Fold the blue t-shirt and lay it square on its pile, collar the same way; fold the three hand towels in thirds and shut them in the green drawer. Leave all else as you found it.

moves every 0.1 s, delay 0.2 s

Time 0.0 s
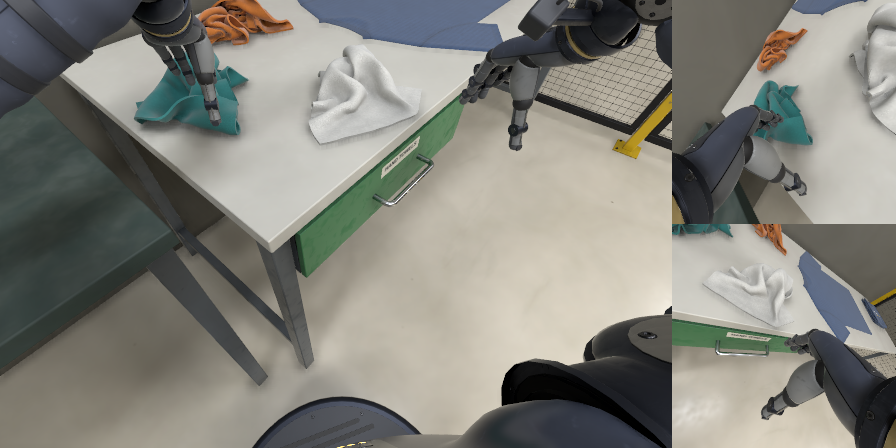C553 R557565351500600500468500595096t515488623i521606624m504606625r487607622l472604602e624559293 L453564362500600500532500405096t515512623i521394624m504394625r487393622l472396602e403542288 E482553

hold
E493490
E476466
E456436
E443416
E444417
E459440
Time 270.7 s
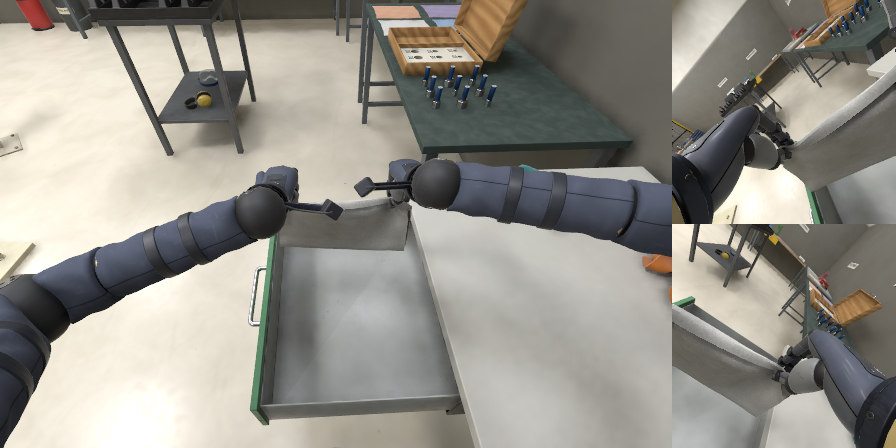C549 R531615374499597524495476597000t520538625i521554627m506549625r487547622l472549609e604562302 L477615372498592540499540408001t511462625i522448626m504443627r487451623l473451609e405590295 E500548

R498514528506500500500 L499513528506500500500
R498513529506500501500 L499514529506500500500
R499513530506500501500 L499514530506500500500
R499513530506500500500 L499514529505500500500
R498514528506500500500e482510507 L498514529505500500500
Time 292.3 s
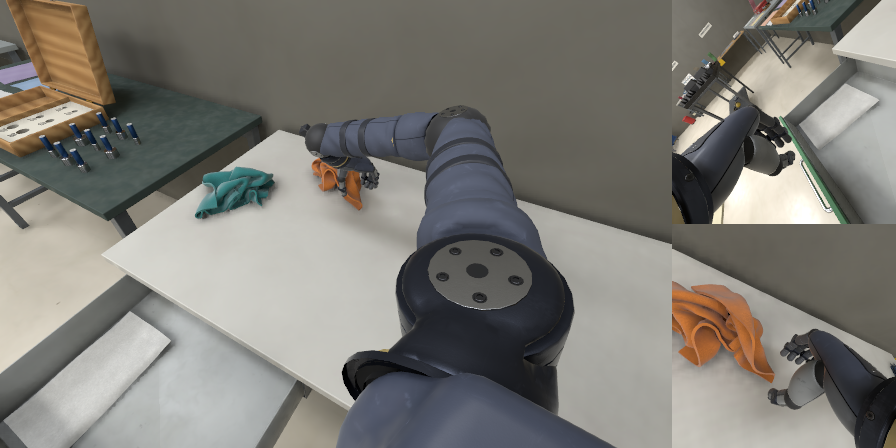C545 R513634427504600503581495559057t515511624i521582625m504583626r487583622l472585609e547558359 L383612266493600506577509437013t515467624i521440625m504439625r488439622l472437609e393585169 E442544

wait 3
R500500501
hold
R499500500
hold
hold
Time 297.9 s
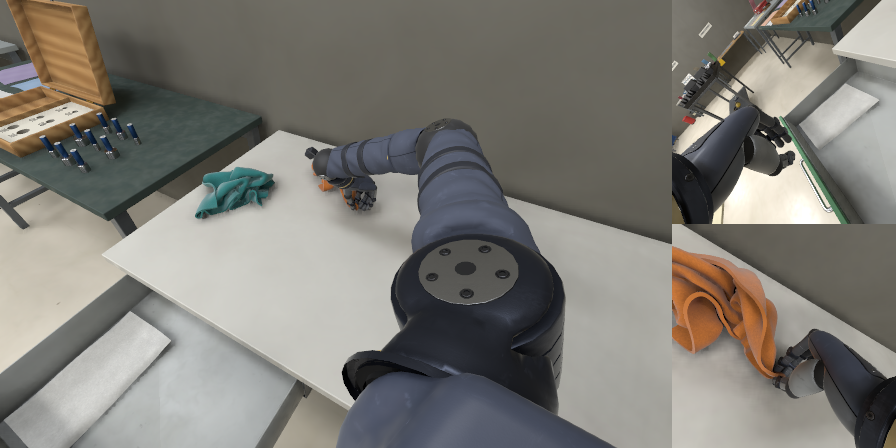C544 R516648427504600503578495562003t515532625i521550625m504550626r487548622l472550610e544563359 L383612266493600506577509437013t515467624i521440625m504439625r488439622l472437609e393585170 E442544

Rt501514496
hold
hold
R501502501
hold
hold
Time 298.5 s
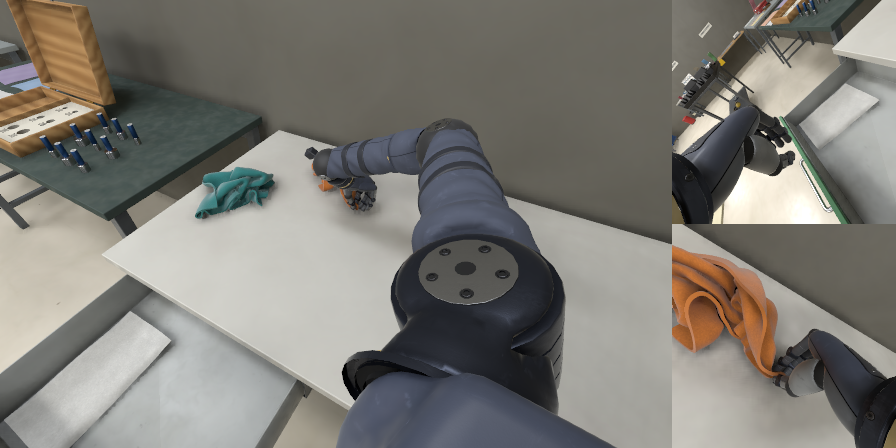C544 R516649427504600503578495563001t516534625i521551626m504550626r487547622l472549609e544563359 L383612266493600506577509437013t515467624i521440625m504439625r488439622l472437609e393585170 E442544

hold
R500502501
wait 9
R500492500501499499500t501522492i498487495m501494497
R499480500501497499500t503534484i497480491m501491495
R497467500501494499500t505539479i497477488m501489493
R496458498501493498500t505540479i498477488
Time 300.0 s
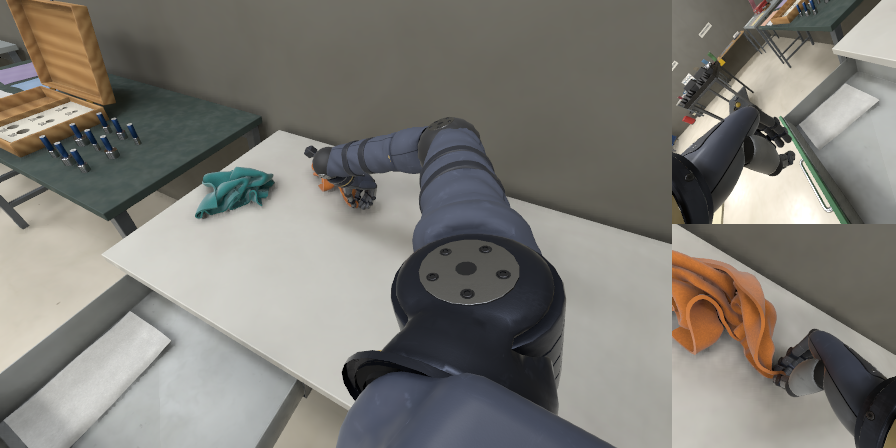C545 R516646427504600504577494564000t515535625i521550626m504549626r487547622l472549609e545563359 L383612266493600506577509437013t515467624i521440625m504439625r488439622l472437609e393585169 E442544

R495455497502492498500
R493456497503491498500m497489494
R492456496504490497500
R492456495505489496500
R491456494505488496500
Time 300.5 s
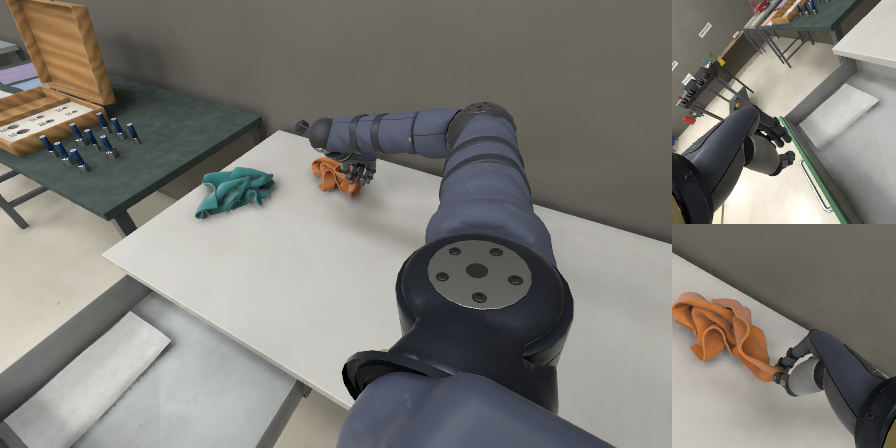C545 R513623426507599509566489574000t517537624i521551626m508549625r487547622l472549609e554556357 L383612266493600506577509437013t515467624i521440625m504439625r488439622l472437609e393585170 E442544

R489456493505488497500i497476488
R488457492505488497500
R489457492505488497500
R488458491505488497500
R488459490505488497500
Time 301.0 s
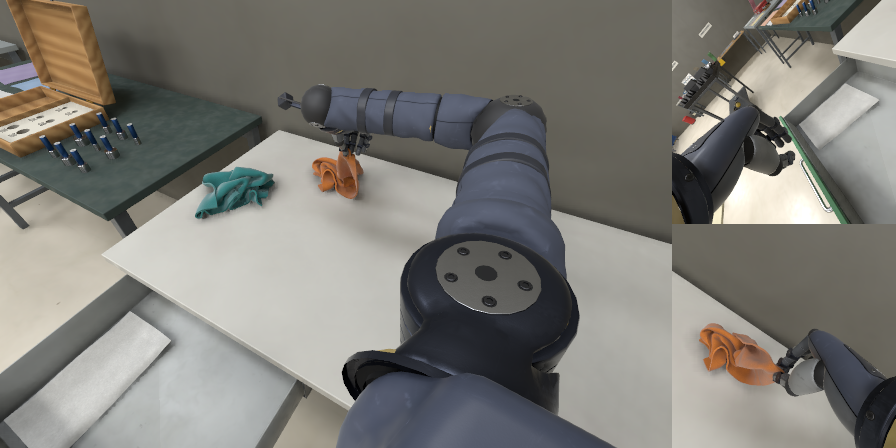C545 R507599423510597521547477585000t517537624i522551626m508549625r487547622l472549609e562552354 L383612266493600506577509437013t515467624i521440625m504439625r488439622l472437609e393585170 E442544

R486461489505488497500
R486461488506488498500
R486461486506488499500
R485460484506488500500
R483461482506488500500
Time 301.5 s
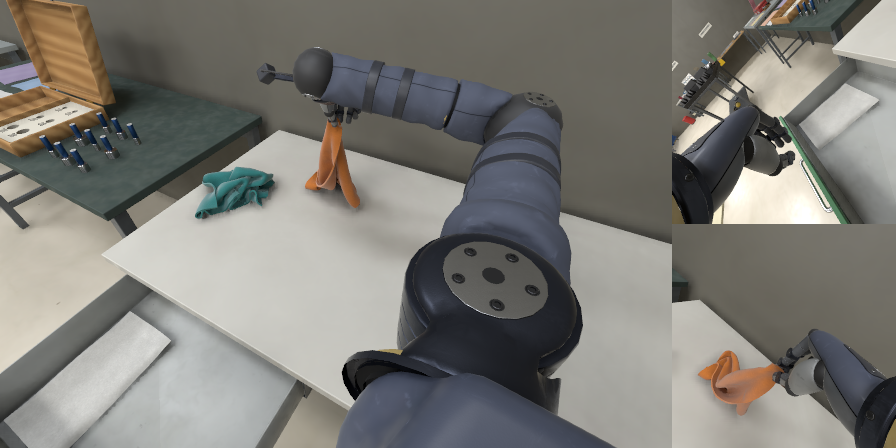C545 R500576418509594533525466591000t518537624i522551626m508549625r487547622l472549609e565551352 L383612266493600506577509437013t515467624i521440625m504439625r488439622l472437609e393585169 E442544

R482461480506488500500
R481462479506488500500
R480463477507488500500
R480464476507488500500
R480466476506488500500
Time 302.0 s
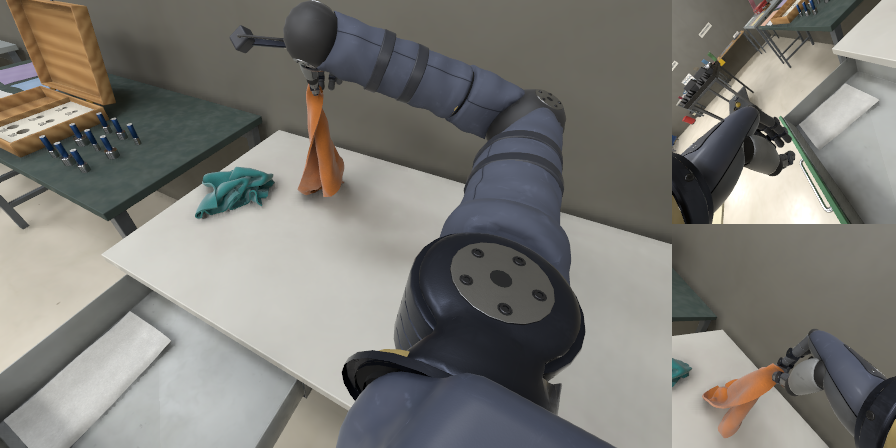C545 R490555407500589545504455589000t518537624i522551626m508549625r487547622l472549609e566550352 L383612266493600506577509437013t515467624i521440625m504439625r488439622l472437609e393585169 E442544

R479469475506488500500
R478471474506487500500e490494503
R478474474506487500500e490493503
R478477474506488500500e489493504
R478480474504489501500
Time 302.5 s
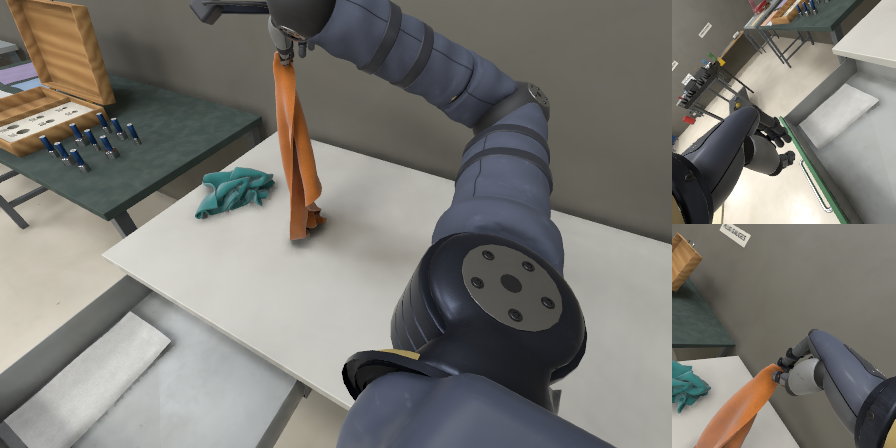C545 R478537394488583555484444581000t519537624i522551626m508548625r487547622l472549609e561548354 L383613266493600506577509437013t515467624i521440625m504439625r488439622l472437609e393585169 E442544

R478481474503490502500
R478481473503490502500
R477481472503490502500
R476481471503490502500
R476482470502490502500e481487504
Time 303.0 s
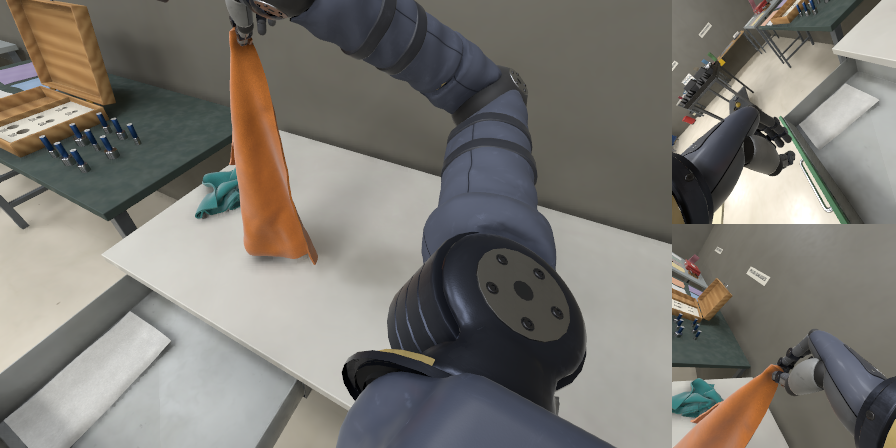C545 R466526379475578557470438572000t519537624i522551626m508548625r487547622l472549609e553544357 L383612266493600506577509437013t515467624i521440625m504439625r488439622l472437609e393585169 E442544

R476483470502490502500
R475484469503490502500
R474484468503489503500
R474485467502489503500
R474486467502490502500
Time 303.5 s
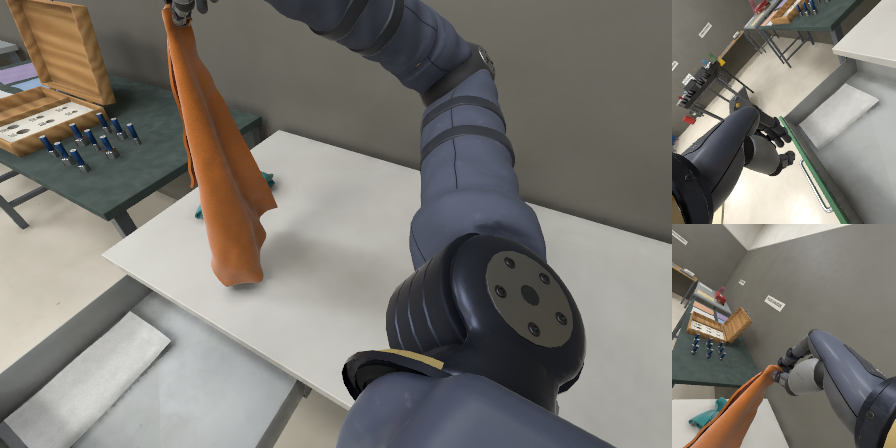C545 R451516363462574555459433562000t519537624i522551626m508548625r487547622l472549609e541537359 L383612266493600506577509437013t515467624i521440625m504439625r488439622l472437609e393585169 E442544

R473487466503490502500
R472489465503490502500e473487498
R472490464503490502500e473486496
R472491464503490503500e472488495
R471493464502490503500
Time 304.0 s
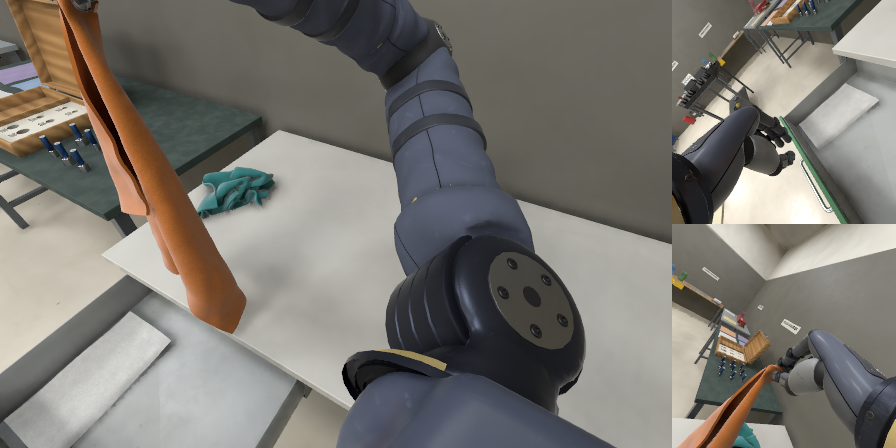C545 R436509344449570550451428550000t519537624i522551626m507547625r487547622l472549609e525531359 L383612266493600506577509437013t515467624i521440625m504439625r488439622l472437609e393585169 E442544

R470495463502490502500
R471496463503490502500
R477498470503492502500
R485499479501494501500e486495495
R493499490
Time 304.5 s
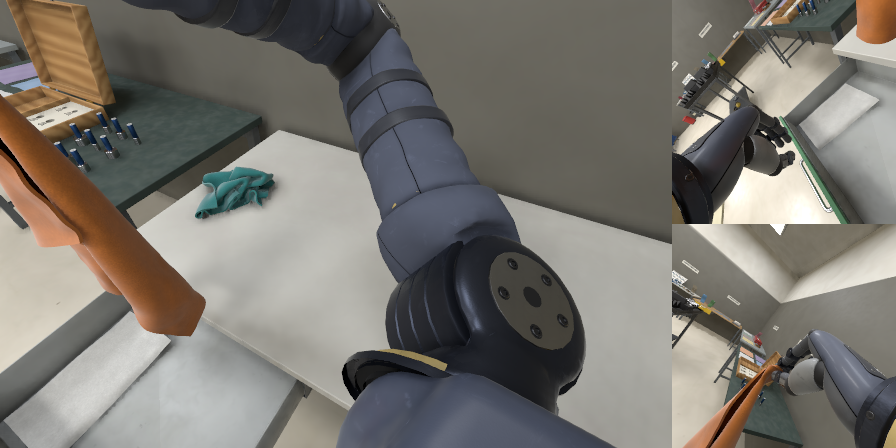C545 R419506322437565542446424536000t520537624i522551626m507547624r487547622l472549609e506525355 L383612266493600506577509437013t515467624i521440625m504439625r488439622l472437609e393585170 E442544

R499500498500499501500
hold
hold
hold
hold
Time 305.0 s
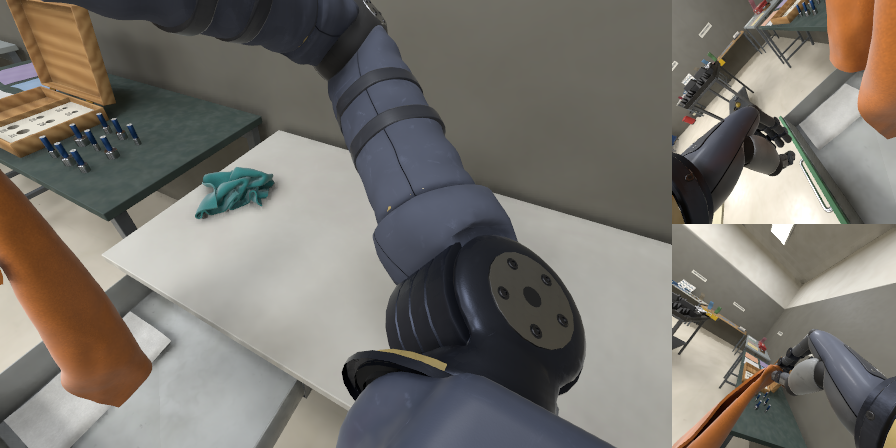C545 R417506319435564541445423534000t520537624i522551626m507547624r487547622l472549609e504524354 L383613266493600506577509437013t515467624i521440625m504439625r488439622l472437609e393585169 E442544

hold
hold
hold
hold
hold
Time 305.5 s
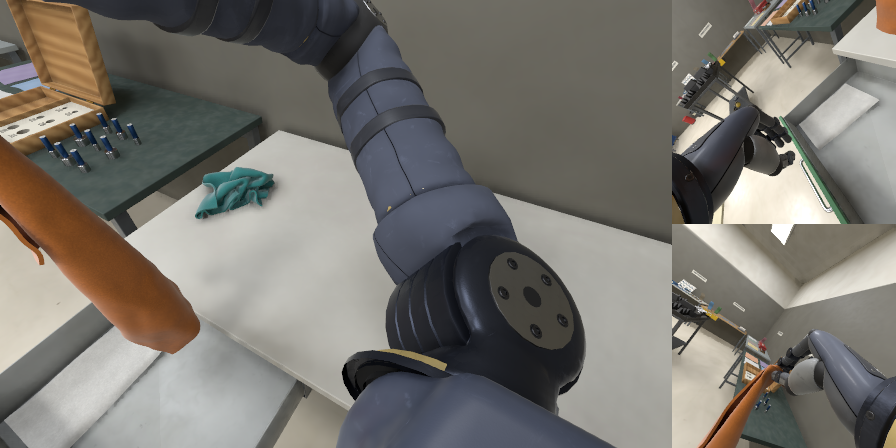C545 R417506320435564541445423534000t520537624i522551626m507547624r487547622l472549609e504524354 L383613266493600506577509437013t515467624i521440625m504439625r488439622l472437609e393585169 E442544

B500500496
B500500489
R501499500 B500500481
B500500474
L501500501 B500500467
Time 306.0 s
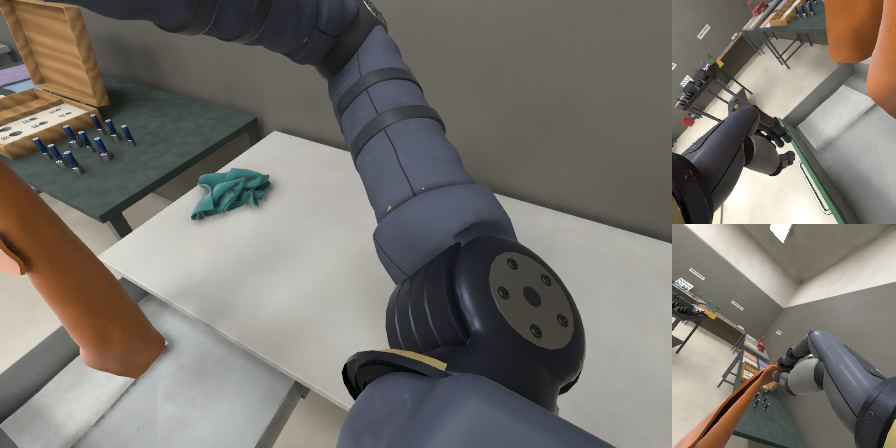C544 R417506320435564541445423534000t520537624i522551626m507547624r487547622l472549609e503524354 L383613266493600506577509437013t515467624i521440625m504439625r488439622l472437609e394585169 E442544

R501500501 B500500461
B500500455
B500500450
L501499501 B500500444
B500500439
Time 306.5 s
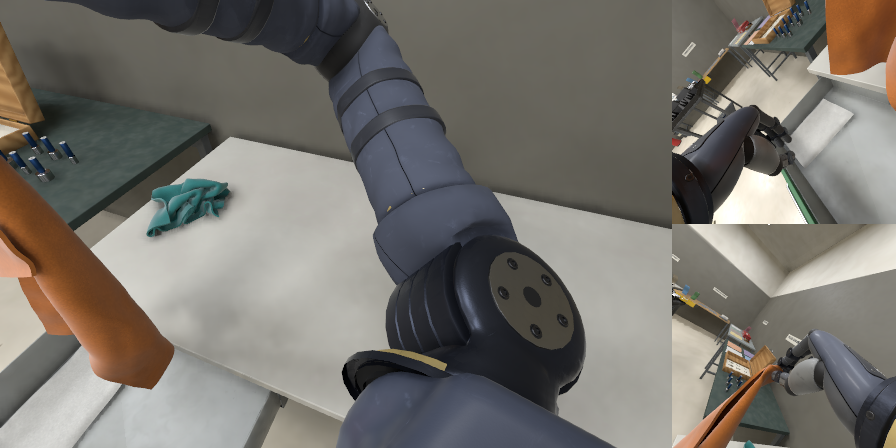C545 R417506320435564541445423534000t520537624i522551626m507547624r487547622l472549609e502524354 L383613266493600506577509437013t515467624i521440625m504439625r488439622l472437609e394585167 E442544

B500500434
R502499500 B500500430
B500500426
B500500424
R501500500 B500500421
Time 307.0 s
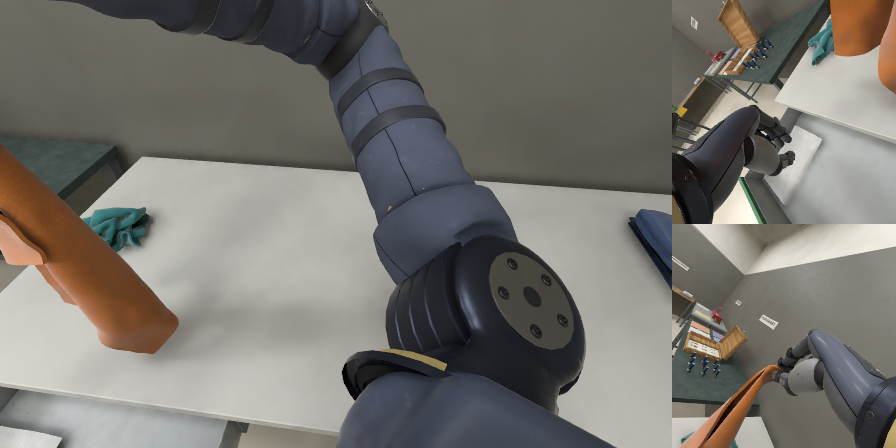C545 R417506320435564541445424534000t519537624i522551626m507547624r487547622l472549609e501524354 L383613267493600506577509437013t515467624i521440625m504439625r488439622l472437609e395585167 E442544

B500500419
B500500417
L501500500 B500500417
B500500417
B500500417
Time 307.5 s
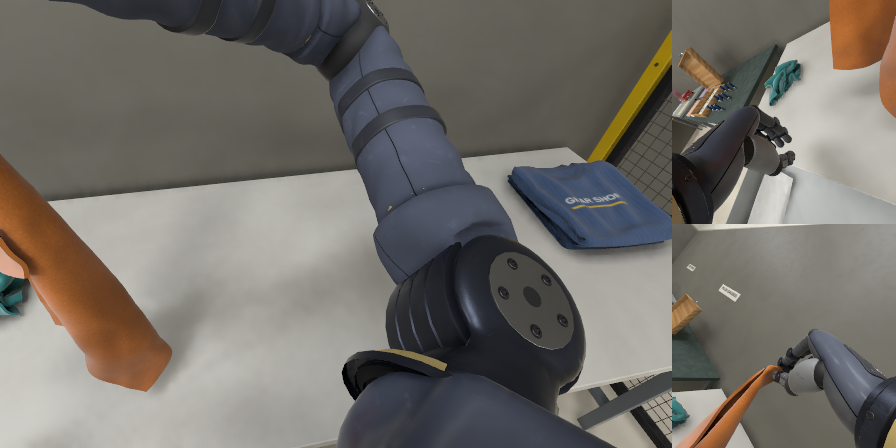C545 R417506320435564541445423534000t519537624i522551626m507547625r487547622l472549609e501524354 L383613267493600506577509437013t515467624i521440625m504439625r488439622l472437609e395585166 E442544

B500500418
B500500419
B500500422
B500500425
B500500428
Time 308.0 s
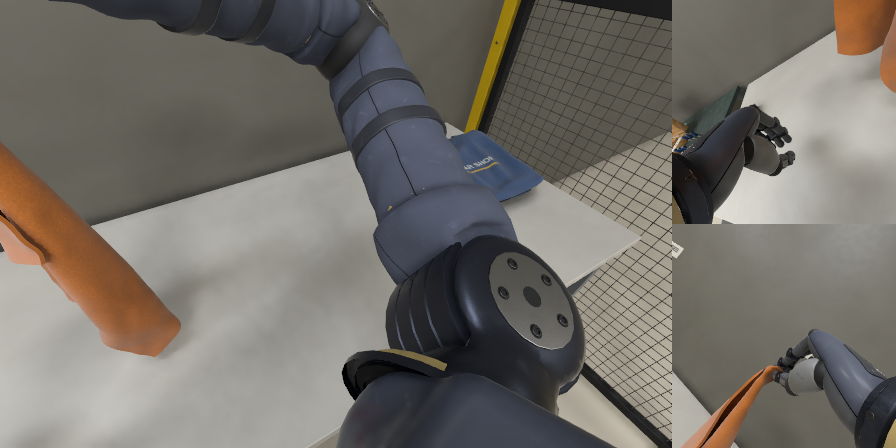C545 R417506320435564540445423534000t519537624i522551626m507547625r487547622l472549609e501524354 L383613267493600506577509437013t515467624i521440625m504439625r488439622l472437609e395585166 E442544

B500500432
B500500437
B500500442
B500500447
R499499499 B500500452
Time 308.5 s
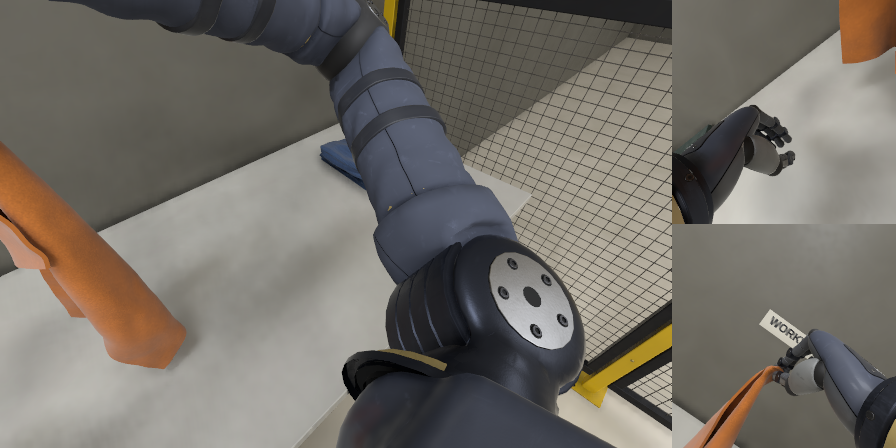C545 R417506320435564540445423534000t518538624i522551626m507547625r487547622l472549609e505524354 L383613267493600506577509437013t515467624i521440625m504439625r488439622l472437609e393585170 E442544

B500500458
L499500499 B500500465
R500500499 B500500472
B500500479
L500500499 B500500485
